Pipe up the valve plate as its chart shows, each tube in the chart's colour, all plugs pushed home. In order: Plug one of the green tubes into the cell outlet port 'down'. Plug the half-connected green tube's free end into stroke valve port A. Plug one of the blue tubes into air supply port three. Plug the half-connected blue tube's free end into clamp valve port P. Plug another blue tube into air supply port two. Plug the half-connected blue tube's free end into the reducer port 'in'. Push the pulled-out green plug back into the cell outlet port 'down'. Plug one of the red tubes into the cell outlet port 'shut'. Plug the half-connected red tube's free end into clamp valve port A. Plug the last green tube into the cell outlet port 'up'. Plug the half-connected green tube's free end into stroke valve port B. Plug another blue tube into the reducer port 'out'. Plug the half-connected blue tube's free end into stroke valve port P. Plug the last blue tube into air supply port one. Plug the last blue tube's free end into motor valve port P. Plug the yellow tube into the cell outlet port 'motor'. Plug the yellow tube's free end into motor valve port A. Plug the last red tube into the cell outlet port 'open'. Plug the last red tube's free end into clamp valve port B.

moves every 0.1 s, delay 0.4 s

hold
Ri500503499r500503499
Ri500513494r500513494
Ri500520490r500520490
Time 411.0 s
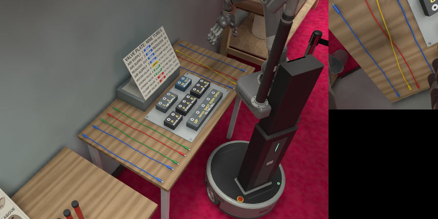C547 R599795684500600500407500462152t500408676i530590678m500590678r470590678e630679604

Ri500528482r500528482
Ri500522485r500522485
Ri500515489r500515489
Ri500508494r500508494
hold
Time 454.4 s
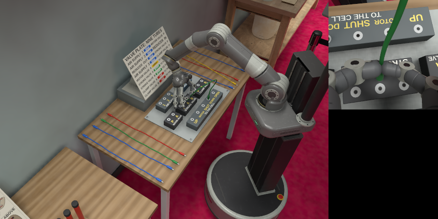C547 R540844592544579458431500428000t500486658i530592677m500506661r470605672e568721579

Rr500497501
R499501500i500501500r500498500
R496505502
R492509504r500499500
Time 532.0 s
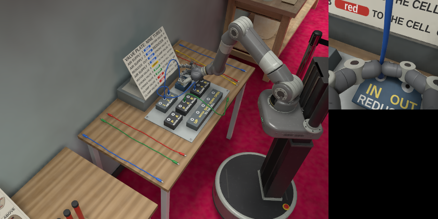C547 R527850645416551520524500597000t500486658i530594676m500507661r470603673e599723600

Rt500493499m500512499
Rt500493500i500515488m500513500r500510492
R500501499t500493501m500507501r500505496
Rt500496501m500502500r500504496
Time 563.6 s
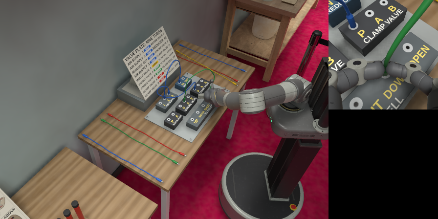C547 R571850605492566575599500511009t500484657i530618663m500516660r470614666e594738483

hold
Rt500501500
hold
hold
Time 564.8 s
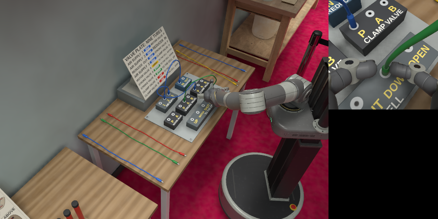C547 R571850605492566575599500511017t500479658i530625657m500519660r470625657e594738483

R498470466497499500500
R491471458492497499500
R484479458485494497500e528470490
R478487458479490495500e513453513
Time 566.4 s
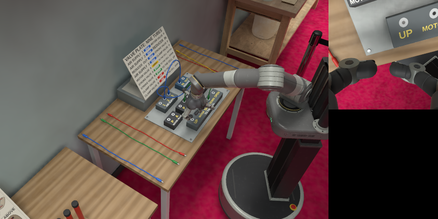C547 R538831538502600500575499566017t500479658i530625657m500519660r470625657e607711491

R476519460498487499500
R483527473498490500500
R491527486498494501500
R496522497499497501500
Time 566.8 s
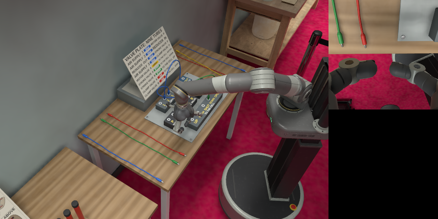C547 R524832516512599494556499583017t500479658i530625657m500519660r470625657e599719491

R500513501
hold
hold
R500500500
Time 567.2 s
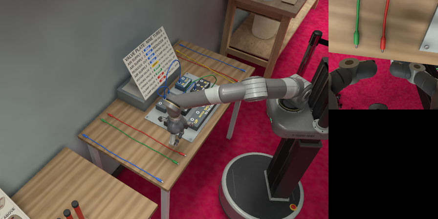C547 R519843508513599494546499589017t500479658i530625657m500519660r470625657e594728490

R500502500
R500512500499501497500
R501524500499501493500
R500536500498501488500
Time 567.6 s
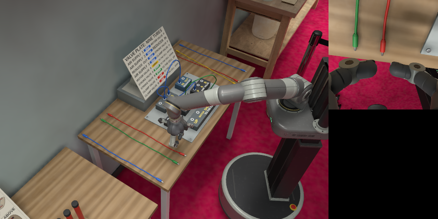C547 R519844508513599493546500589017t500479658i530625657m500519660r470625657e594728490

R500542500497502485500
R501541500497503488500
R501535500498502492500e484540513
R501525500e491527506
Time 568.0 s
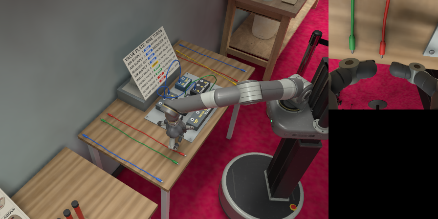C547 R520854508523597492547496588017t500479658i530625657m500519660r470625657e587738493

R500517500e495514503
R500509501e499505500
hold
R500503501499500500500t500504501m500496501
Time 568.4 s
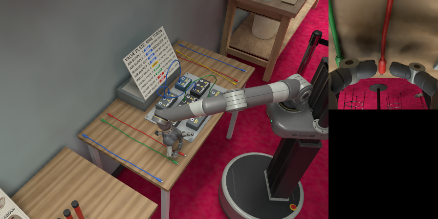C547 R520869508536593489549492587017t500479658i530625657m500519660r470625657e580756499

hold
Rm500495500
Rt500503501m500495500
Rt500503501m500495500
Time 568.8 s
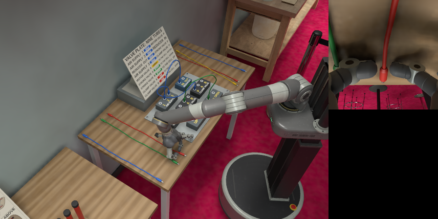C547 R520871507536593489549492587015t500480657i530627655m500519660r470625657e579758499

Rm500495500
Rt500503501m500495500
Rt500504500m500495500
Rt500504500m500495500
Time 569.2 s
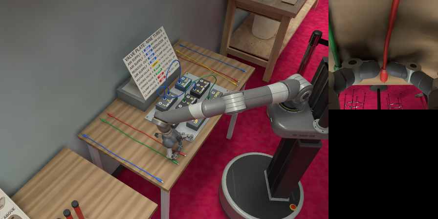C547 R520871507536593489549492587005t500484658i530627655m500513660r470625657e579758499

Rt500504500m500494500
Rt500502499m500495497
Rt500509494i500495505m500484489r500495505
Rt500516490i500493506m500475481r500493506
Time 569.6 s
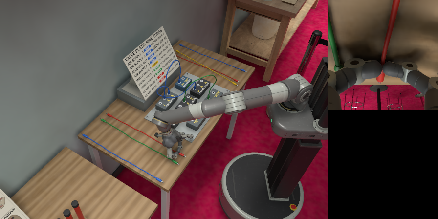C547 R520871507536593488549492587000t500486658i530627655m500509661r470625657e579757499

Rt500518488m500471477r500493506
Ri500493506r500492506
Ri500493506r500492506
Rr500492506
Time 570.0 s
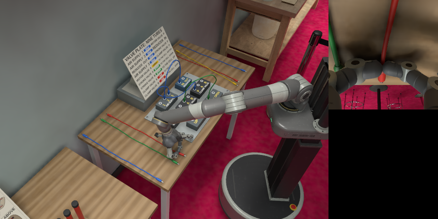C547 R520871508536593489549492587000t500487657i530626655m500508661r470621660e579758499

R501496501r500492505
R502482501r500492505
R503464501499501502500i500492506r500492505
R507449504501502504500t500515491i500492506m500473480r500492505
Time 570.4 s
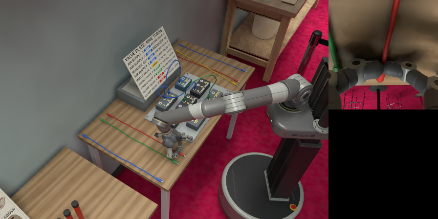C547 R520871508536593489549491587000t500488657i530625656m500508661r470612667e579758499

R511442506502504506500t500514492i500492506m500475483r500493504
R514440507505506509500t500515491i500492505m500473480r500496502
R516440508507507511500t500517489i500492505m500470477
R517440508508508512500i500492505r500499500e547449478
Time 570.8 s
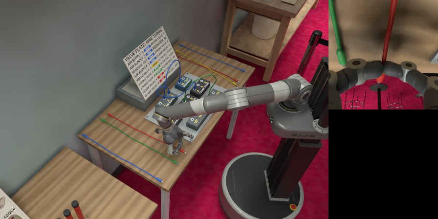C547 R522857509533594489551493586000t500488657i530616664m500508661r470603673e584744497

R517441509509509512500i500492505r500499500
R518441509511509512500i500492505r500498501
R518441509512509512500i500491504r500497501
R518443509512510512500
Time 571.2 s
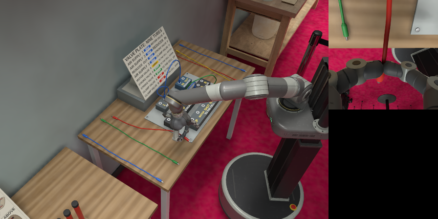C547 R528831512515599494561495579000t500488658i530607670m500508662r470599675e601719488

R517446513513510512500i500495502e555473493
R518450522514511512500r500499500e552479494
R520460534515511512500
R520477545515511511500
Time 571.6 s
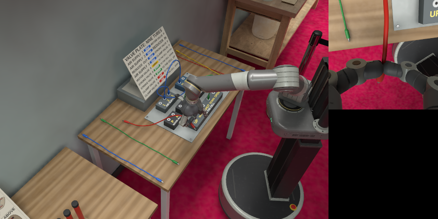C547 R536805517496600509572497569000t500488658i530596675m500508662r470596676e626702481

R518494552516511510500
R514508555516511509500
R512517555516511509500
R512522555516510509500t500518488
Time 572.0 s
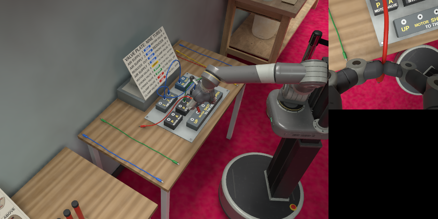C547 R544789531481593530583499556000t500488658i530595676m500508662r470594676e646697477

R512523555516510508500e480535477
R512523555515509507500e473536482
R511525555513508506500m500470476e467534488
R511526554510506504500
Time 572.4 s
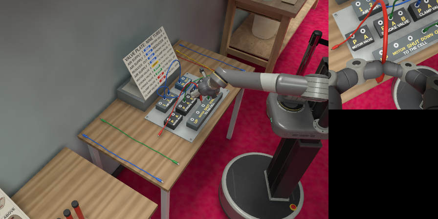C547 R550795556476581553591499542000t500488658i530595676m500508662r470594676e644708466

R510529552507504503500
R510535549504502502500
R509542542
R506549532
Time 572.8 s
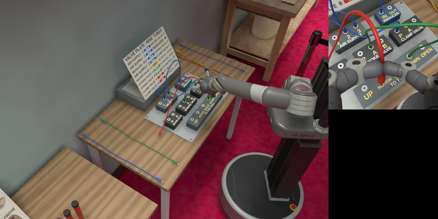C547 R555806580478568570595500530000t500488659i530595676m500508662r470595676e630720462

R505552521
R503549511
R501541504
R500531501
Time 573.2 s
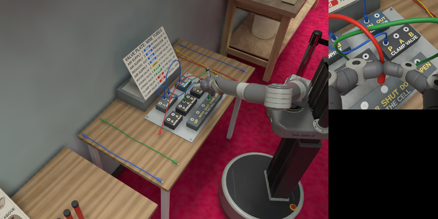C547 R559824598479565573596500528000t500488659i530595676m500508662r470595676e610721476

R500520499
R500509499
hold
hold
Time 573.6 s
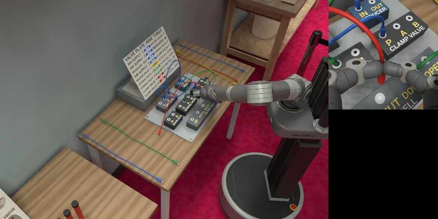C547 R560842601478565573596500528000t500488659i530595676m500508662r470595676e598728484

hold
hold
R502503494
R504507489
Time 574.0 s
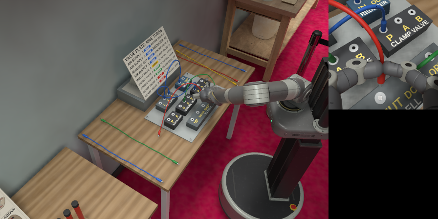C547 R560844601478565573596500529000t500488659i530595676m500508662r470595676e597729485

R503509488
R502511491
R502510495
R501508498
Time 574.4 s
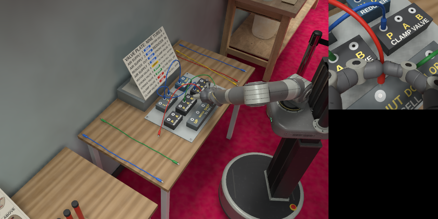C547 R561846599478565573596500529000t500488659i530595676m500508662r470595676e597730483

R500506498
R501507497
R502505494
R503504490
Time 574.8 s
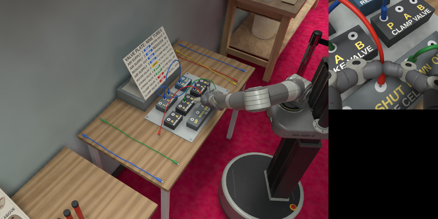C547 R561849597478565573596501529000t500488659i530596676m500508662r470595676e597733481

R503504489
R503504490
R503505492
R503506492
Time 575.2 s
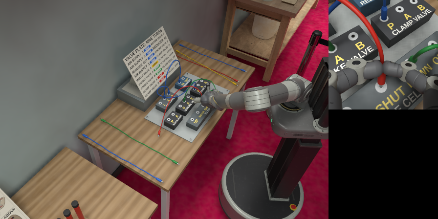C547 R561849596478565573596501528000t500488658i530596676m500508662r470595676e598733480

R503506493
R502505495
R501505497
R501505498
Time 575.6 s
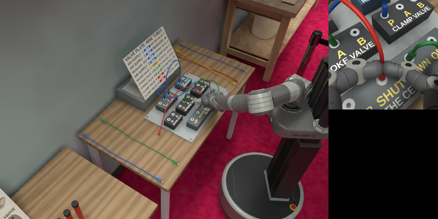C547 R562849593478565573596501529000t500488658i530596676m500508662r470595676e601734477

hold
hold
hold
hold
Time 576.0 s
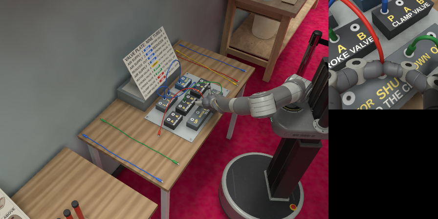C547 R563849591478565573596501529000t500488658i530596676m500508662r470595676e602735474

hold
hold
R500504499
hold
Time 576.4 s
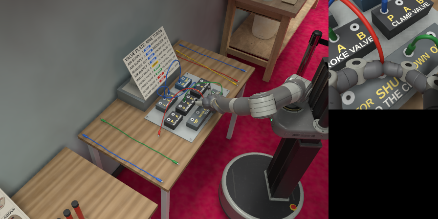C547 R563849591478565573596501529000t500488658i530596676m500508662r470595676e602735474

R500505499
R500507499
R500508499
R500509500
R500508500
R500510500
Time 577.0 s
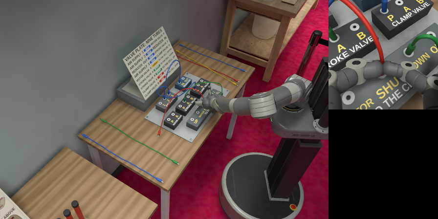C547 R563850591478565573596501529000t500488658i530596676m500508662r470595676e602735474

R500510500
Rm500470477
hold
hold
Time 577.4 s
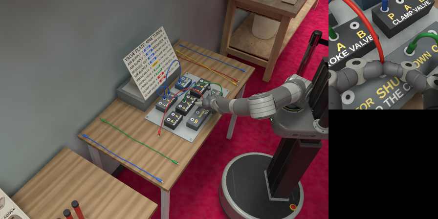C547 R563851591477564573596501529000t500488658i530596676m500508661r470595676e601736474

R500505500
R501501500
R500500501t500512492i500507497m500479484r500508496
R500500501t500501497i500520489m500496493r500517491
Rt500492499i500522487m500509498r500523487
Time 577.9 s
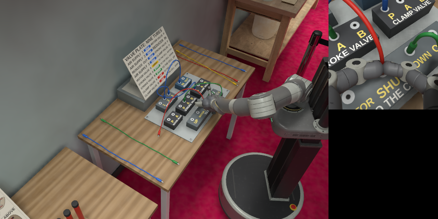C547 R563851590478565573596501529000t500488658i530596676m500508662r470595676e602736474

Rt500491500i500521485m500511498r500518489
Rt500491501i500511491m500511500r500515488
Rt500495501i500507493m500506501r500508493
Rt500498500m500501500
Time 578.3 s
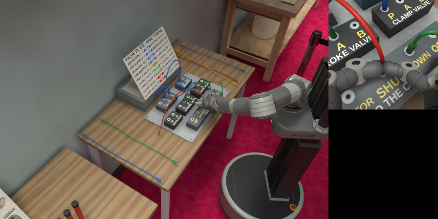C547 R563850590478565573596500529000t500486657i530612667m500510659r470609669e602736474

Rm500499500
Rr500505496
Rt500501500i500501500
Rr500503497
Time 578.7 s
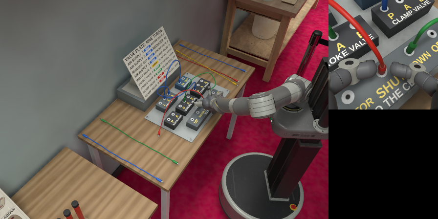C547 R563850591478565573596501528018t500479658i530623658m500519660r470621661e602735475

hold
R501498498
R503488491
R505476481499501499500
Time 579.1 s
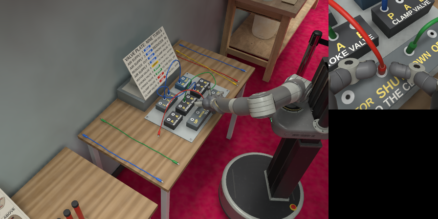C547 R563850591478565573596501528016t500479657i530626656m500519660r470624657e602735475

R505464472496502499500
R502458468493504498500e547484474
R492466468487509496500e529479493
R482477470482515496500e505474513
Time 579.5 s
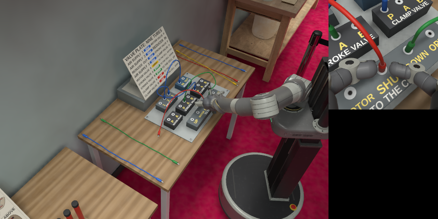C547 R564845586479566572596500528016t500479657i530625657m500518660r470625657e609734469

R477486472479517496500
R476492471477518497500
R477496470477518499500
R477499470477518501500
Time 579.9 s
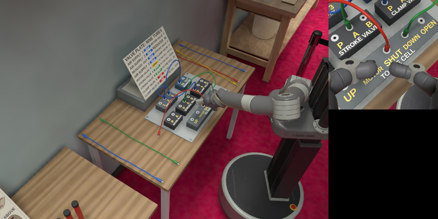C547 R561831572490579560599501515016t500480657i530625657m500518660r470625657e621723465

R476504470476518503500
R477510470476518504500
R481520475479516505500
R487529482484512505500
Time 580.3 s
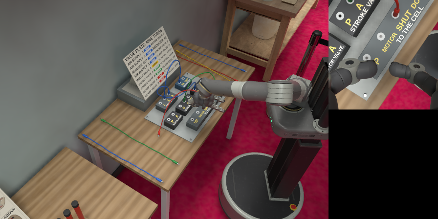C547 R552829558503595532599501488016t500480657i530625657m500518660r470625657e613716478

R494530490490507503500
R498524496
R499514499
R500505501
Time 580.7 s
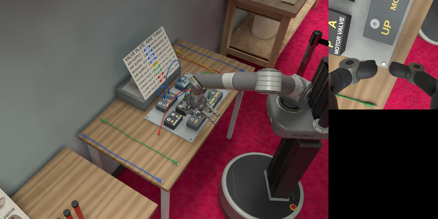C547 R543837546501600502594500465016t500480657i530625657m500518660r470625657e604715489

hold
hold
hold
B506500500
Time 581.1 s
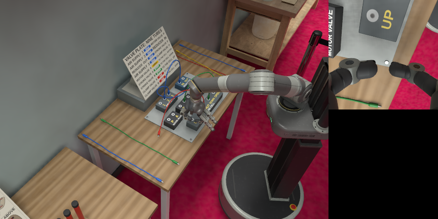C547 R542844545500600499593500463016t500480657i530625657m500518660r470625657e601718491

B517500500
B531500500
B543500499
B552500499
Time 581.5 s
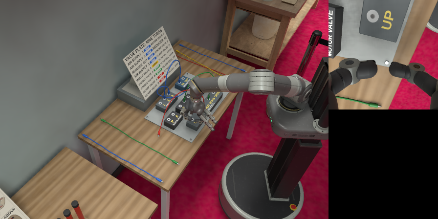C547 R542844545499600498593500463016t500480657i530625657m500518660r470625657e600717491

B557500499
B558500500
B556500500
B550500500
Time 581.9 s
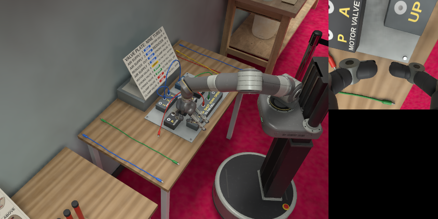C547 R524844546499600498593500463016t500480657i530625657m500518660r470625657e582717492

B540500500
B527500500
B514500500
hold
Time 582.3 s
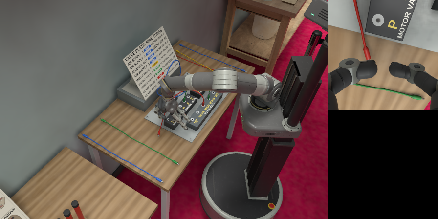C547 R499844548500600498593500463016t500480657i530625657m500518660r470625657e558717493

hold
hold
hold
hold
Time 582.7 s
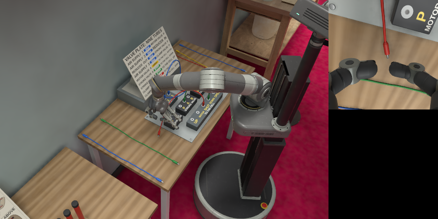C547 R492844549500600498593499462016t500480657i530625657m500518660r470625657e550717494

hold
R501513501500503500500
R502527502499507500500
R502538502499511500500
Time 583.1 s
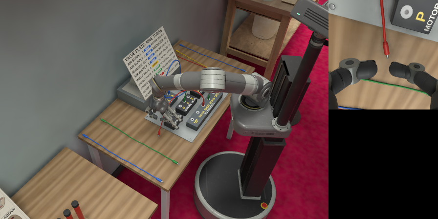C547 R492844548500600498593500463016t500480657i530625657m500518660r470625657e550717494

R502542502499513501500
R502539501499510501500
R501532501500506501500
R501524501500503501500
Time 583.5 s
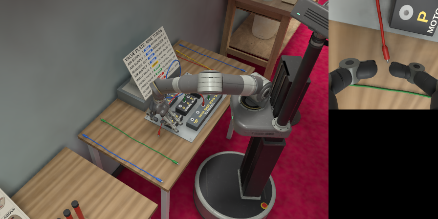C547 R493855549500600497588499453016t500480657i530625657m500518660r470625657e546724494

R501516500
R501508500
R500502500i500502498
hold
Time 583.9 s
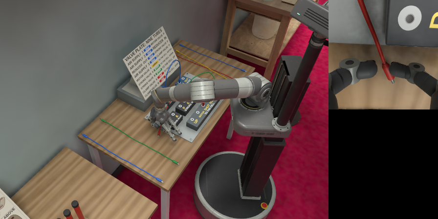C547 R493869549499600497583499444016t500480657i530625657m500518660r470625657e540734494

Rt500503501i500499501m500496501
Rt500505500
Rm500495500
Rt500504500m500495500
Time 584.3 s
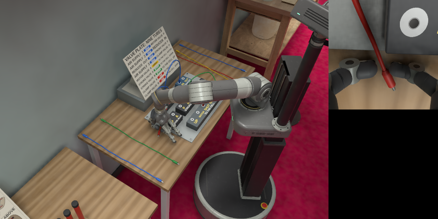C547 R493871549499600496583499444016t500480657i530627655m500518660r470625657e539736494

Rt500504500m500495500
Rm500495500
Rt500504500m500494500
Rt500504500m500494499
Rt500500499m500497499
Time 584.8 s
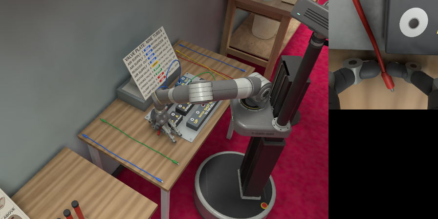C547 R493871549499600496583499444006t500484658i530626655m500513660r470625657e539736494

Rt500507495i500497503m500488492r500497503
Rt500514491i500493506m500478485r500493506
Rt500519487i500490508m500471478
Rt500517489i500491508m500473481r500492506
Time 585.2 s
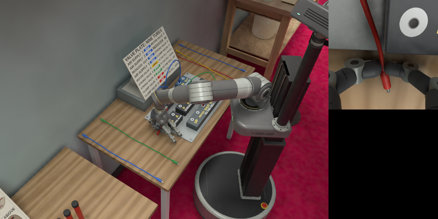C547 R493871549499600496583499444002t500486659i530626655m500511662r470625657e539735494

Ri500493506r500492506
Rt500516490i500493506r500492506
Ri500490508r500492505
Ri500488510r500492505
